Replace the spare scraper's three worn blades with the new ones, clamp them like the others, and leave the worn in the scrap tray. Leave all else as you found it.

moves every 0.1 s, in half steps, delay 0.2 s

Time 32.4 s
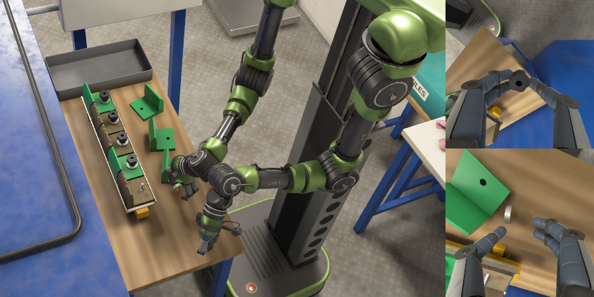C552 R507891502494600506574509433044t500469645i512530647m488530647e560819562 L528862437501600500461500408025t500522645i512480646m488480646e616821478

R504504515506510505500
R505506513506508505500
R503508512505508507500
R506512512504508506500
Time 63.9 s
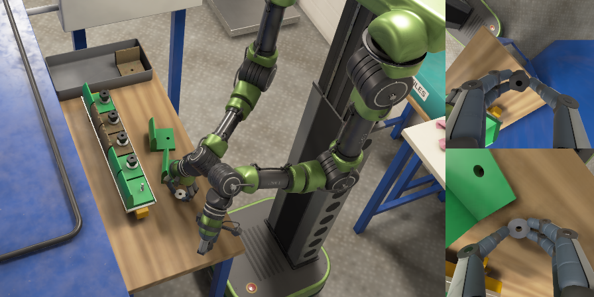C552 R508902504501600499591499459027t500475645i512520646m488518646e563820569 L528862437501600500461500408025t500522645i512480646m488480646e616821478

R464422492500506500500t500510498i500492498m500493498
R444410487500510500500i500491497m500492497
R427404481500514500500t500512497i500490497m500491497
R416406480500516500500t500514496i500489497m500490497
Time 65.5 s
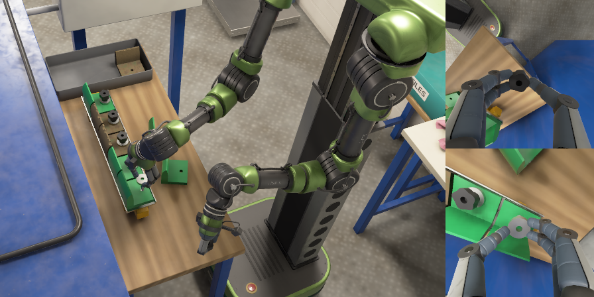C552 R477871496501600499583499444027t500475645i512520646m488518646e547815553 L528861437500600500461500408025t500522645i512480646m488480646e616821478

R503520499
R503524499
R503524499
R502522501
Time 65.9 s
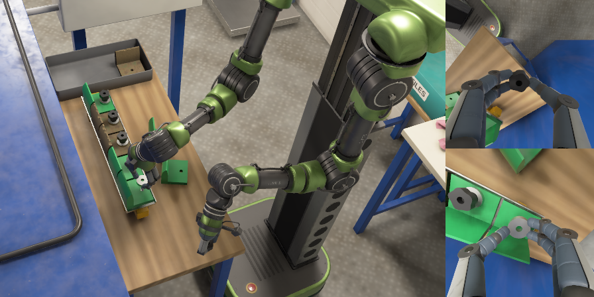C552 R478873496501600499583499444027t500475645i512520646m488518646e547815552 L528862437501600500461500408025t500522645i512480646m488480646e616821478

R502520501
R502514501
hold
hold
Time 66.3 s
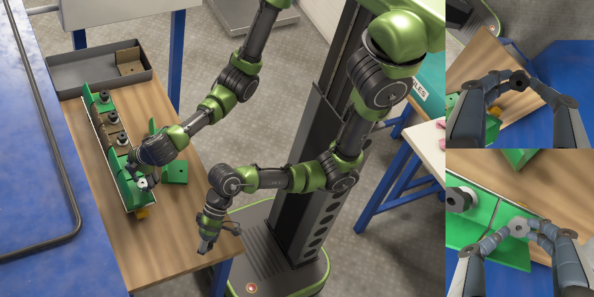C552 R477877495501600499583499444026t500475645i512521646m488517646e547815552 L528862437500600500461500408025t500522645i512480646m488480646e616821478

hold
R501512503
R501524503
R501530503
R502526501
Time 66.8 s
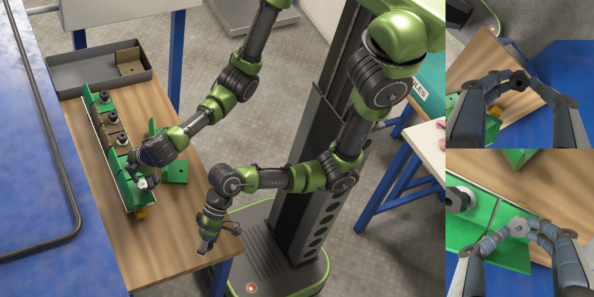C552 R477878495501600499583499444026t500475645i512521646m488517646e547815552 L528862437500600500461500408025t500522645i512480646m488480646e616821478

R502518501
hold
hold
hold
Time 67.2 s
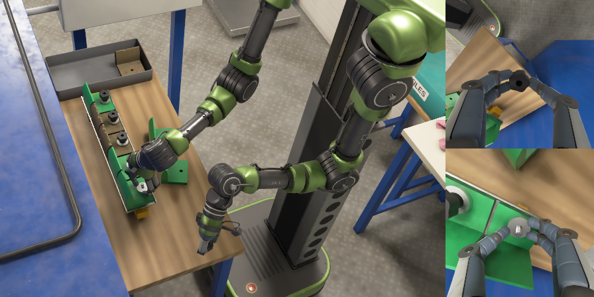C552 R477883495501600499583499444026t500475645i512521646m488517646e546815552 L528862437501600500461500408025t500522645i512480646m488480646e616821478

Rt500510497i500490497m500493498
Rt500503499i500497499m500497499
Rt500499500i500501500m500501500
Rt500498500i500502500m500502500
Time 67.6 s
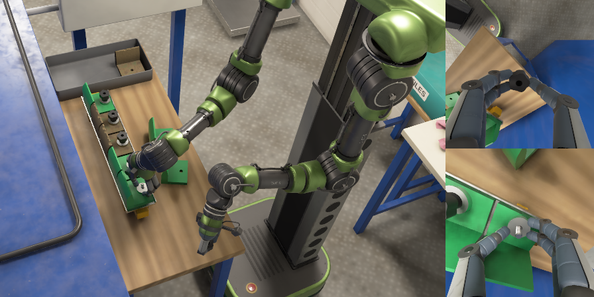C552 R477883495501600499583499444027t500475645i512521647m488517646e546815552 L528862437500600500461500408025t500522645i512480646m488480646e616821478

Rt500497500i500503500m500503500
Rt500496500i500504500m500504500
Rt500492500i500511500m500512500
Rt500495501i500512500
Rt500498501i500510500
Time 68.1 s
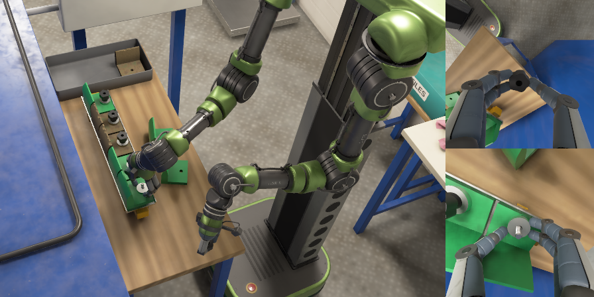C552 R477883495501600499583499444036t500470645i512525646m488522646e546815552 L528862437501600500461500408025t500522645i512480646m488480646e616821478

hold
Ri500499500
R502498501i500497500
R502494501
R501478503
R502456505 L498498504
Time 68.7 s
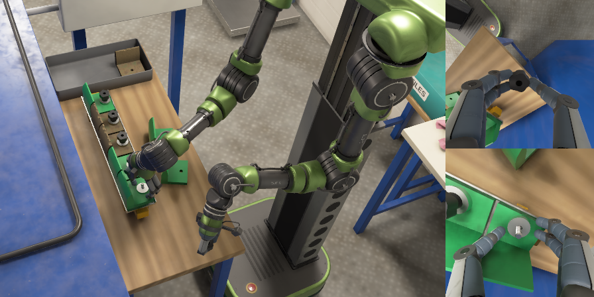C552 R477883495501600499583499444049t500467645i512534647m488532646e546815552 L528862437500600500461500408025t500522645i512480646m488480646e616821478

R499436521500498500500 L487498518500496500500
R494428546500496500500 L472496535500492500500
R486434580500492500500 L450496563500486500500
R479446609500490500500 L431496584500478500500
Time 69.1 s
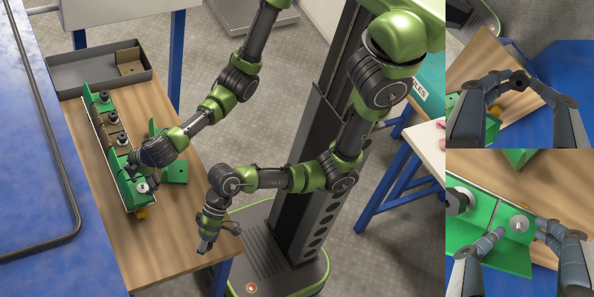C552 R477878496501600499583499444048t500467646i512533647m488532646e547815553 L527862437501600500462500408025t500522645i512480646m488480646e616821478

R475460630500486500500 L418496602500472500500i500518493
R473470640500484500500 L412496609500466500500
R474476643502482501500 L411496608499462502500
R474480643502482501500 L410498608499460502500
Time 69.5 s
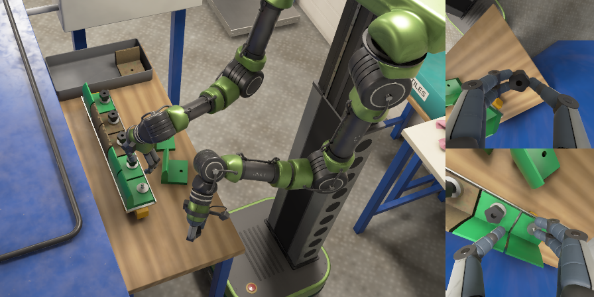C552 R474868511501600499586498448048t500467646i512533647m488532646e552818562 L517861449501600500472500404025t500522645i512480646m488480646e606820476

R475482641501482503500 L411500606500458500500
R475484641501482503500 L413500607500458500500
R475486641501482503500 L413502607502460501500
R475488641502484501500 L413504607502462501500
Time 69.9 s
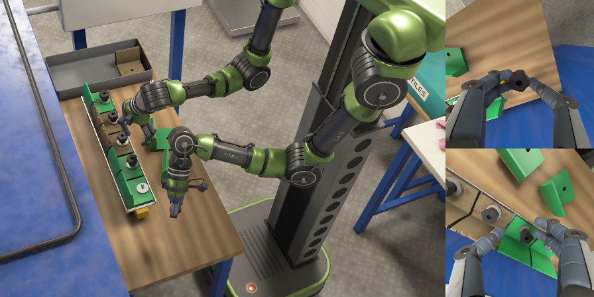C552 R470865535501600499591498458048t500467646i512533647m488532646e558820572 L502861467500600500494500400025t500522645i512480646m488480646e589817479

R477488640502484501500 L412510604502466501500
R477490635502486501500 L417514598500470500500
R480492617 L436522578500478500500
R485494591502494501500 L458528555500484500500
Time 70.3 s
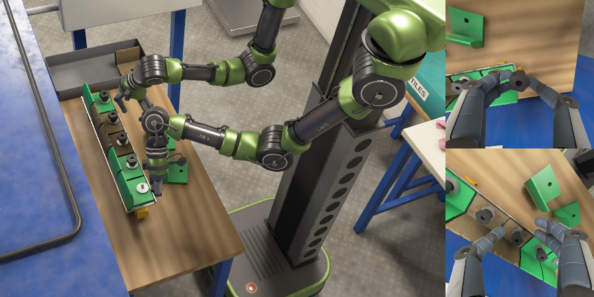C552 R465863558501600499594499467048t500467646i512533647m488532646e563821576 L487862485500600500516500401025t500522645i512480646m488480646e569808486

R492494554 L479524530
hold
R504496506501498503500
hold
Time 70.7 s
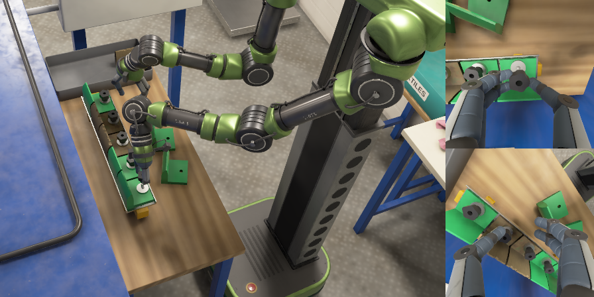C552 R462862575501600499596499471048t500467646i512533647m488532646e563821577 L478867496501600499527499404025t500522645i512480646m488480646e556798492

hold
hold
hold
hold
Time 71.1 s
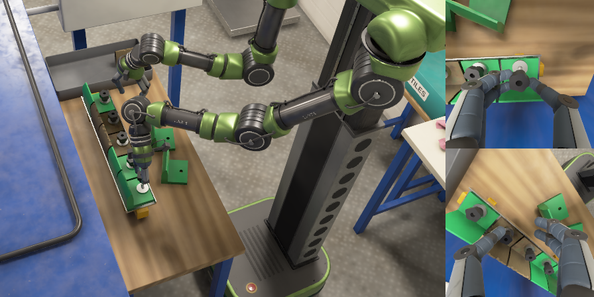C552 R462862576500600499596500472048t500467646i512533647m488532646e564821577 L477867496501600500527500404025t500522645i512480646m488480646e555797493

R504498497 L504498497
L504496495
hold
R504498497
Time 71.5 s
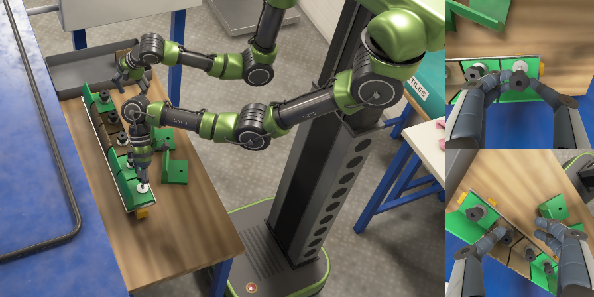C552 R462862576500600499596500472048t500467646i512533647m488532646e564821577 L477867496501600500527500404025t500522645i512480646m488480646e555797493

hold
hold
hold
L503510499
L503520499
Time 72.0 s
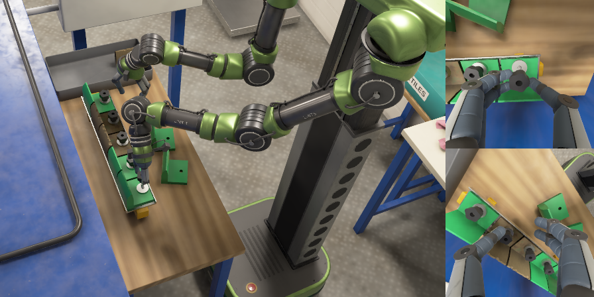C552 R462862576500600499596500472048t500467646i512533647m488532646e564821577 L477867496501600500527500404025t500522645i512480646m488480646e555798492

L503526499
L501524498
L503522499
L504522497
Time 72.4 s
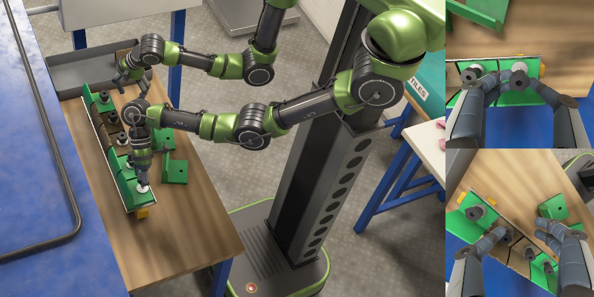C552 R462862576500600499596500472048t500467646i512533647m488532646e564821577 L477870496501600500527500404025t500522645i512480646m488480646e555797493

L504522497
L504524497499504502500
L503516499499526502500
L503508499499552502500
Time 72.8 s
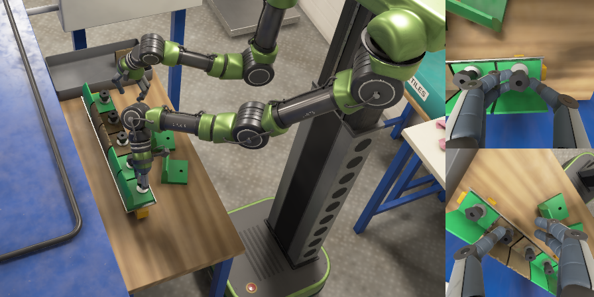C552 R462862576500600499596500472048t500467646i512533647m488532646e564821577 L477874496501600500527500404025t500522645i512480646m488480646e554796493

L503502499500570500500
L503500499500578500500
L503500499500582500500
L503500499499578502500
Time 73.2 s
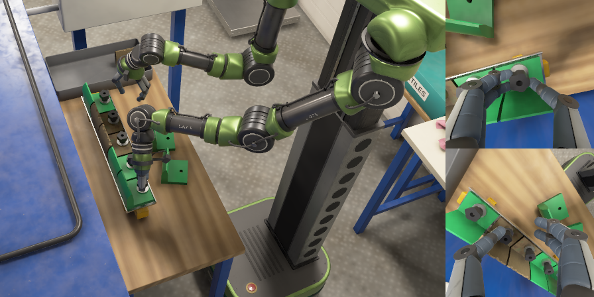C552 R462862576500600499596500472048t500467646i512533647m488532646e564821577 L477876496500600500500500400025t500522645i512480646m488480646e558799492

L504500497499556502500
hold
L503500499500512500500
hold
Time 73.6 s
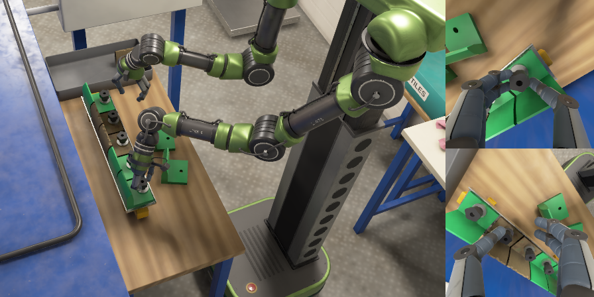C552 R462862576500600499596500472048t500467646i512533647m488532646e564821577 L477876496500600500462500408025t500522645i512480646m488480646e566806491

hold
Lt500477491
Lt500488496i500509497m500510496
L504500500t500501500i500501500m500501500
Lt500502500i500499500m500499500
L505500503t500502500i500498500m500498500
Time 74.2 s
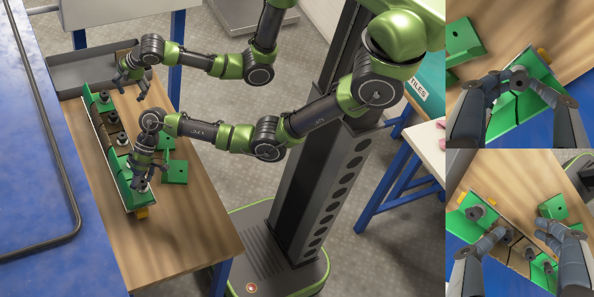C552 R462862576500600499596500472048t500467646i512533647m488532646e564821577 L477876496500600500459500409027t500523645i512479646m488479646e567806490

L506500505t500503500i500496500m500496500
L506500510t500507500i500491500m500491500
L507500512t500515500i500485501m500485501
L508500515t500516500
L510500516t500508499i500492500
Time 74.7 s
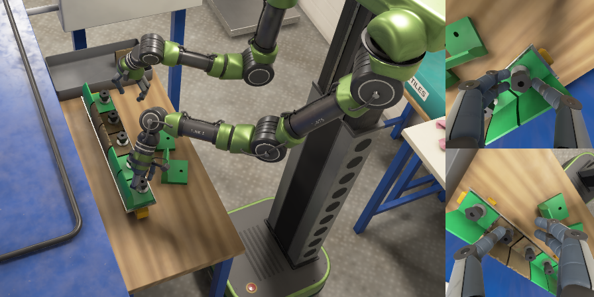C552 R462862576500600499596500472048t500467646i512533647m488532646e564821577 L478876497500600500459500409036t500528645i512475646m488475646e568807491

L510500516t500501500
L501500521t500498500m500498500
L484498532i500499500
L484498548t500497500
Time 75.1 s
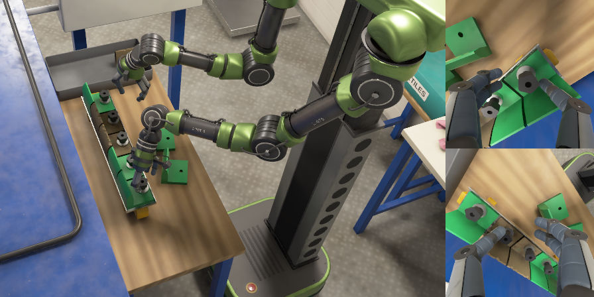C552 R462862576500600499596500472048t500467646i512533647m488532646e564821577 L479877499500600499459500409061t500541645i512463647m488463647e568807491

L496498560t500495500
L523500558502500501500t500492500
L551500542t500489500
L567500512t500489500
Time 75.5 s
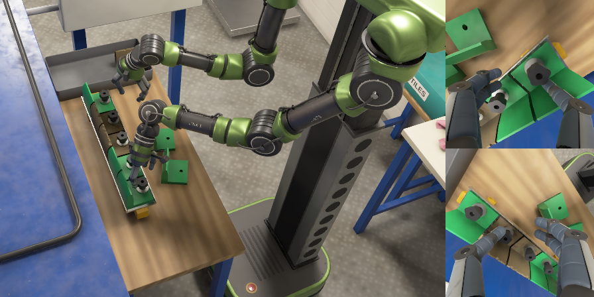C552 R462862575500600500596500472048t500467646i512533647m488532646e564821577 L476877505500600499459499409067t500546646i512462646m488462647e564804495

L569502476t500492499
L547500449
L516502434t500501500
L481502442t500504501
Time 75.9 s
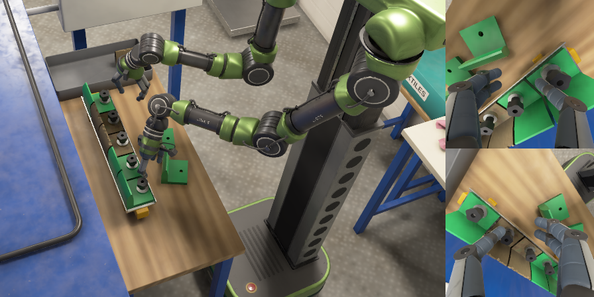C552 R462862576500600499596500472048t500467646i512533647m488532646e564821577 L484876510499600500458500409054t500533645i512462646m488462647e572808495

L453502460t500507501
L438500490t500510501
L433496523t500511501
L451498552t500506500
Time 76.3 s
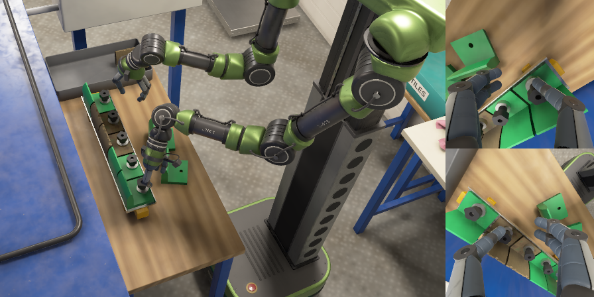C552 R462861575500600500596500472048t500467646i512533647m488532646e564821577 L485877500501600500460500408051t500530644i512462646m488462647e573810491

L486500566t500499500
L522498560t500496500
R508496502500500500500 L553496541t500494500
L566498510t500492500
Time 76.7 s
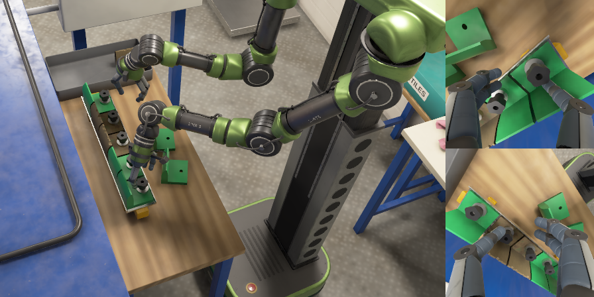C552 R461862575500600500596500472048t500467646i512533647m488532646e564821577 L476877505500600500460500409067t500546645i512462646m488462647e564804495

R506494496 L569500476t500492500
L549502448t500498500
L516502434
L480504439t500505501
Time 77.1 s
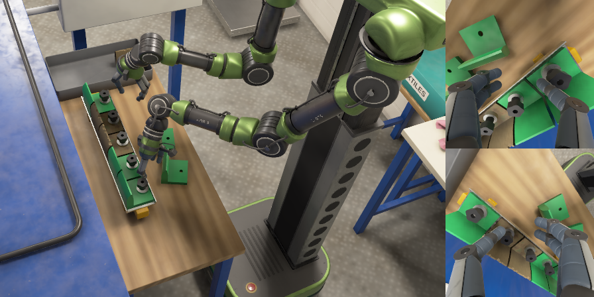C552 R462862576500600499596500472048t500467646i512533647m488532646e564821577 L484877511499600500458500409056t500535645i512462646m488462647e572808495

L451502459t500508501
L439500488t500509501
L435498524t500509501
L458498551
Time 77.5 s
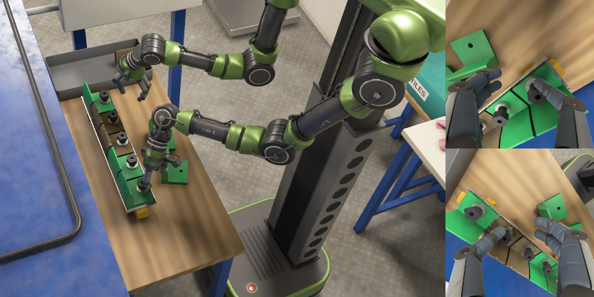C552 R462861575500600500596500472048t500467646i512533647m488532646e563821577 L485877500500600500460500409054t500533645i512462646m488462647e573809491

L489498564
L523496558t500496500
L552498540t500493500
L566500510t500491499
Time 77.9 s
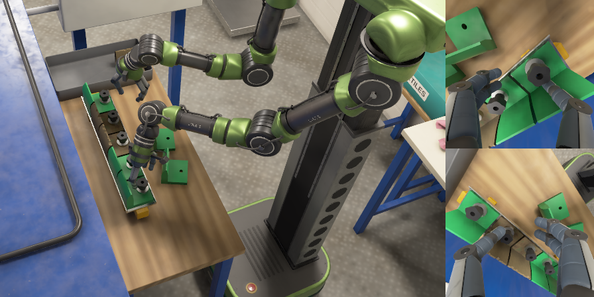C552 R461862575500600500596500472048t500467646i512533647m488532646e563821577 L476878505500600500459500409067t500547646i512462646m488462647e564804495

L569502476t500491499
L551502449
L516502434
L492502434t500505501
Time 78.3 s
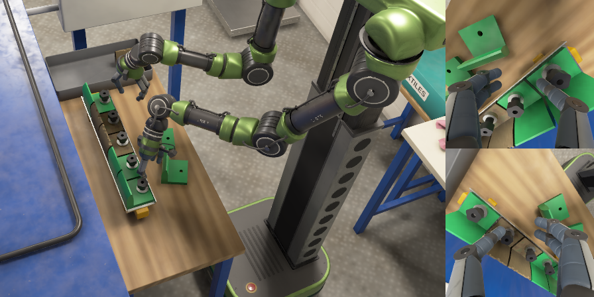C552 R462862576500600499596500472048t500467646i512533647m488532646e564821577 L484877510499600500458500409056t500535645i512462646m488462647e572808495

L483502443t500508501
L469498454t500513502
L450494469t500509500
L449492482500484500500t500503500
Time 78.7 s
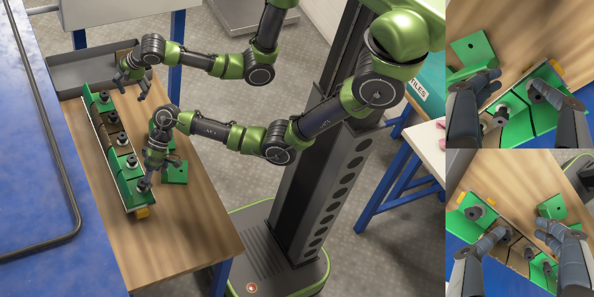C552 R462861575500600500596500472048t500467646i512533647m488532646e563821577 L486877500500600500459500409054t500534645i512462646m488462647e575810490

L467492491500452500500t500499500
L487494496499424502500
L499496497499406502500
L501498498500400500500
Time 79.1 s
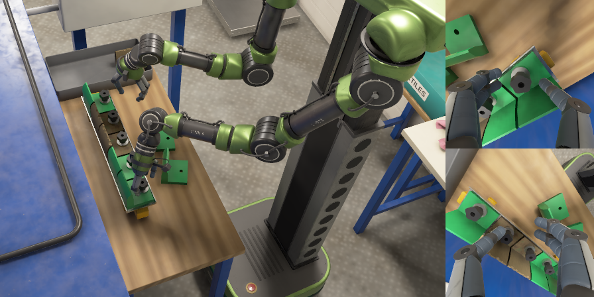C552 R461862576500600500596500472048t500467646i512533647m488532646e563821577 L478877496500600500467500406061t500541645i512462646m488462647e566806491

L501498498500398500500
L504496497500416500500
L504496497498448499500
hold
